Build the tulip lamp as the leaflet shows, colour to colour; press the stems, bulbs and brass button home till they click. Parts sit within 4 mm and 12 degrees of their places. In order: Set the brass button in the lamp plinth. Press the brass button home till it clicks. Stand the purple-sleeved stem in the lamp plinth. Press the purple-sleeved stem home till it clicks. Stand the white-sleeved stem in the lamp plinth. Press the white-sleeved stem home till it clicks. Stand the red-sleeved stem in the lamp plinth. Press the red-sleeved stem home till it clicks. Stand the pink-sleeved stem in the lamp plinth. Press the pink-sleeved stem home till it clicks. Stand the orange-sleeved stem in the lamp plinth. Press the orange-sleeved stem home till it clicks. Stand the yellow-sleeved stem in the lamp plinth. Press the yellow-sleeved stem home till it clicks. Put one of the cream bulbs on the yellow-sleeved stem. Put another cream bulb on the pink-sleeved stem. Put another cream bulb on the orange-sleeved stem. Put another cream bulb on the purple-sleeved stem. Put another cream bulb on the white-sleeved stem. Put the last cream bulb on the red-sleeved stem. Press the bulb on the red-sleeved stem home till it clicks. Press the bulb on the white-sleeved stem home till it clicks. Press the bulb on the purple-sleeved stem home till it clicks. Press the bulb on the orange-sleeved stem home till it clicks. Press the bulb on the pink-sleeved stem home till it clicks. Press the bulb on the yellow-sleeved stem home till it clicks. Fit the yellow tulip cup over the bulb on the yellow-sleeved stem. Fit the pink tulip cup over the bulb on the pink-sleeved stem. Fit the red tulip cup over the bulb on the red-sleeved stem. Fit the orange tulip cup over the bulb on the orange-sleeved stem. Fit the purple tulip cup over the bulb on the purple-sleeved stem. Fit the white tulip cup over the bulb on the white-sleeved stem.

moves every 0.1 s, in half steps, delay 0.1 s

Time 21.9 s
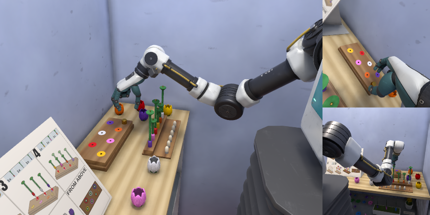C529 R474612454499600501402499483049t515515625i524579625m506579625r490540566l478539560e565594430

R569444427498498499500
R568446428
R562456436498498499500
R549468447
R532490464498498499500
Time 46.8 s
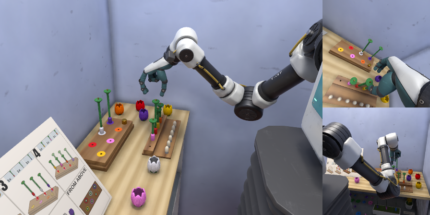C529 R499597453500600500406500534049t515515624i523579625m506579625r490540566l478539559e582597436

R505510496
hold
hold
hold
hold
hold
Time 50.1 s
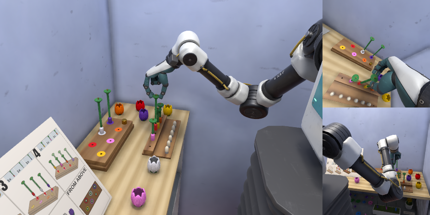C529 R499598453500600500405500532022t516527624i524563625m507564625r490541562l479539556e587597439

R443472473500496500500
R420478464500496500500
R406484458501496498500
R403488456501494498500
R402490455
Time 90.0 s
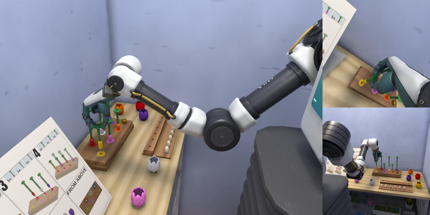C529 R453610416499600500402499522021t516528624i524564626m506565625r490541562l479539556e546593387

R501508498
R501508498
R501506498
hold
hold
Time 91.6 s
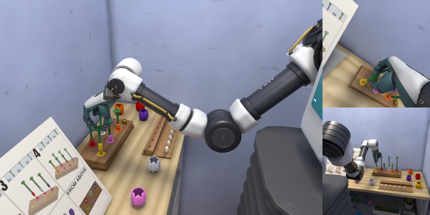C529 R454612415500600500402500522021t515528625i523564625m506565625r490541562l479539556e547593387

R502504497t501505498m500499500
R501506498
hold
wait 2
R502494497
R502490497
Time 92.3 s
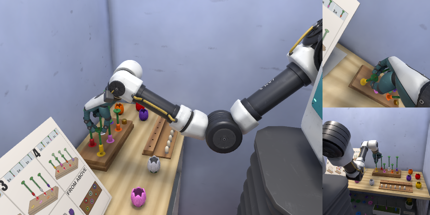C529 R454613415499600500402499522021t515529624i523564625m506565625r490541562l479539556e547594387

R502486497
R501484498
hold
hold
hold
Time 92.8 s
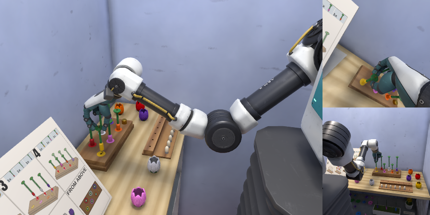C529 R454612415500600500402500522021t515529624i524564625m506565625r490541562l479539556e547593387

R497498500
R494500501
R494500501
R497500500
R500500500
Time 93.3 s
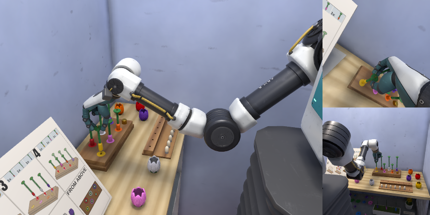C529 R453612416500600500402500522021t515529624i524564625m506565625r490541562l479539556e546593387

R501502498
R501504498
R501504498
R501502498
hold
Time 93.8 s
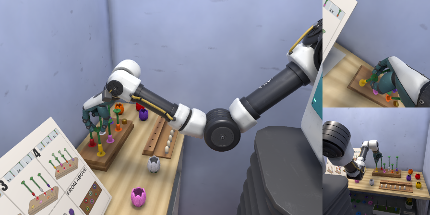C529 R452614416500600500402500522021t515529624i524564625m506565625r490541562l479539556e546593388

hold
R502496497
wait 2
R502502497
R502508497
R504510495
R502508497
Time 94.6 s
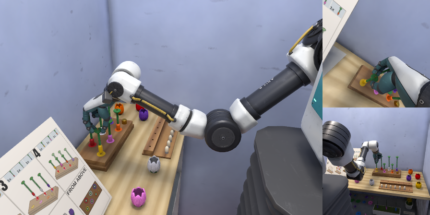C529 R453615416500600500402500522021t515529624i524564625m506565625r490541562l479539556e547594387

hold
hold
hold
Rt501503500i500498500
R502496497t500501500i500499500m500499500
Rt500499500i500501500m500501500
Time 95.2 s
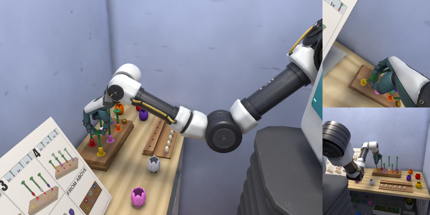C529 R453616416500600500402500522021t515529624i524564626m506565625r490541562l479539556e547594387

R502496497t500497500i500503500m500504500
Rt500495500i500505500m500506500
Rt500492500i500509500m500507500r500500502l500500502
Rt500494500
Rr500500502
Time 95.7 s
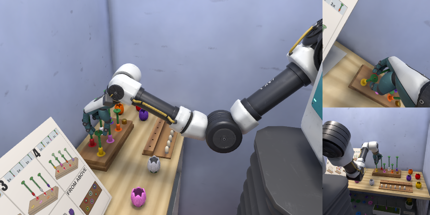C529 R453616416500600500402500522032t515523624i524569626m506571625r490541562l479539556e547594387

Ri500501500r500500502l500500502
Rr500500502
R501494498
R504482498
R508472499500498500500
R521476498500486500500
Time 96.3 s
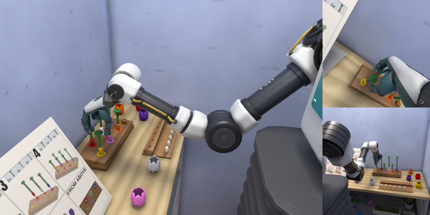C529 R453616416500600500402500522039t515520624i524574626m506573625r490541565l479539559e547594387

R531490498501472498500
R528502499501466498500
R517506497500466500500
R508514499500478500500
R507522498500490500500
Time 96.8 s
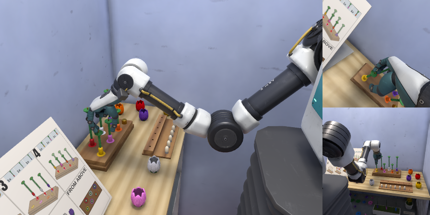C529 R458614416500600500400500501039t515520624i524574626m506573625r490541566l479539559e550596391

R507530498
R510544497
R511554498
R511558498m500501501
R508542496
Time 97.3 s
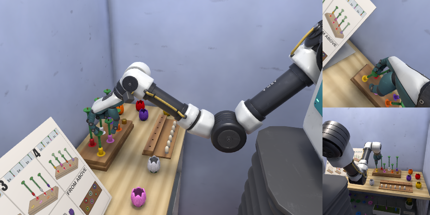C529 R458616416495600501400495496039t515520624i523573625m506573624r490541566l479539559e552598393

R504518495m501501502
R500496497
R498480496
R499478494
hold
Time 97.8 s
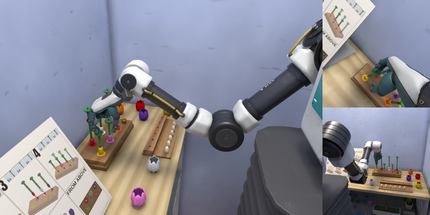C529 R458615416499600500400499496040t515520624i524574626m507574626r490541566l479539559e551597393

Rm499500499
hold
hold
R501484498t500503500i500498500m500498500
R503474500t500504499i500497499m500497499r500500499l500500499
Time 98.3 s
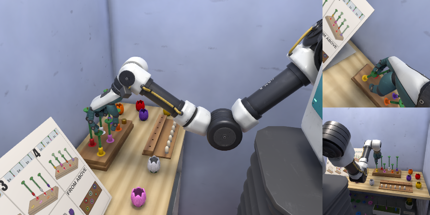C529 R458613416500600500400500496040t515520624i524574626m506574625r490541566l479539559e550596392

R510468500500502500500t500502500i500498500m500499500r500499500l501500500
R525476503t500503500i500497500m500499500r500500499l500500499
R553496509499504502500t500501500i500499500r500500501l500500501
R580518516499504502500t500503500i500498500m500498500r500500499l500500499
R597536519500504500500t500501500m500499500r500500501l500500501
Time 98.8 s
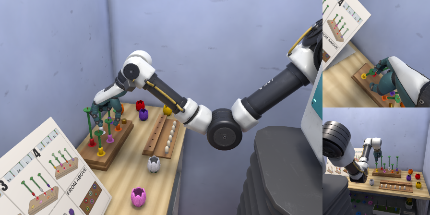C529 R463608417500600500400500498033t515524624i524570625m506572625r490540565l478539559e552597393

R603544521500506500500t500502500i500498500m500499500r500500499l501500499
R607550519t500499500i500500499m500499500r500500501l500500501
R606550521501504498500i500501500
R605552520501504498500i500501500m500499500l500500501
R602552520501506498500
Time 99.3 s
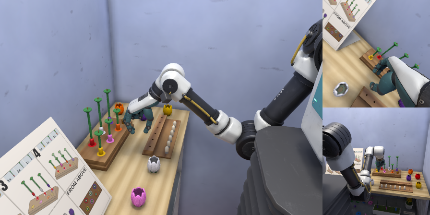C529 R489620423499600500400499502030t515524624i524569625m506570625r490540566l478539559e578611400

R594554517
R581552515498504499500
R556546509498504499500
R526534505
R506520499
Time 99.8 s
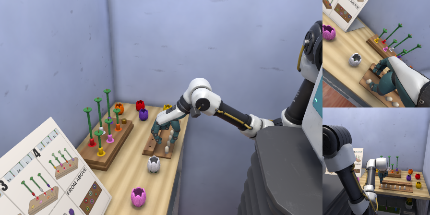C529 R511633428500600500400500506031t515524624i524570625m506570625r490540566l478539560e607613410

hold
hold
hold
hold
hold
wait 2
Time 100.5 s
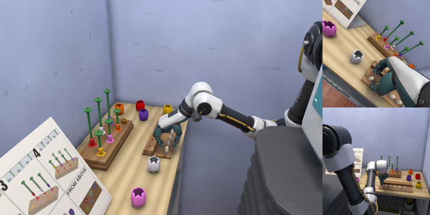C529 R512636428500600500400500506031t515524624i524570625m506570625r490540566l478539560e609613409

R497498498
hold
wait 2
R498508499t500504500i500496500m500495500
R498518499
R500524497t500504500i500496500m500495500
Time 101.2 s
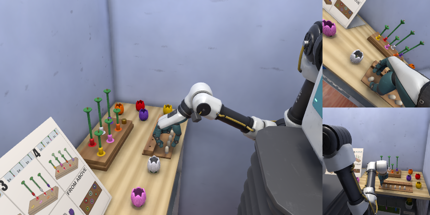C529 R511638428500600500400500506027t515526624i524568625m506567625r490540566l478539560e609613409

R500522497t500504500i500495500m500495500
R500516497m500495500
R501510498t500504500i500495500m500495500
Rt500504500i500495500m500495500
Ri500495500m500495500
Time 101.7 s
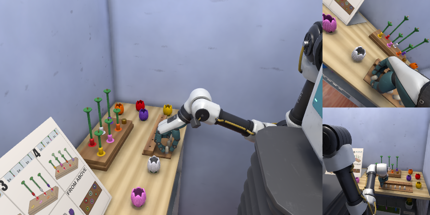C529 R511642428500600500400500506014t515531624i524561625m506560625r490540566l478539560e609613407

Rt500504500i500495500m500495500
Rt500504500i500495500m501500500
Rt500499500i500495500
Rt500502499i500499499m500498499
Rt500505499i499498499m499495499r500500498l500500498
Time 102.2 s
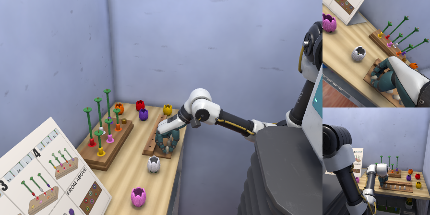C529 R511642428500600500400500506009t515533625i524555626m507558626r490540566l478539560e610613407

R498494499i499499499r500500497
R500488497l501500497
R500480497r500500497
R500474497r500501498l501501498
R494468498500502500500r500501498
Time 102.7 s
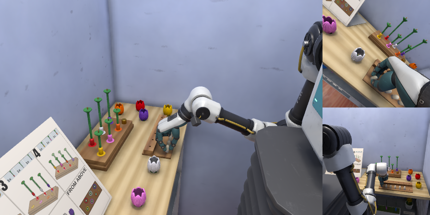C529 R511640428500600500400500507007t515534625i524556626m506556626r490540562l479539557e609613408

R485460497500504500500
R466452492500504500500
R441446486500506500500
R419442482500506500500
R407442478500506500500
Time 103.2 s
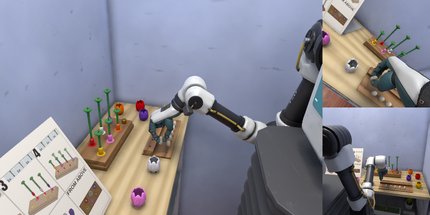C529 R503629427500600500401500510007t515534625i524556626m506556626r490541561l479540556e599614405

R401444479501506498500
R401446479501506498500
R402448478500506500500
R402448478502506501500
R402450478502506501500
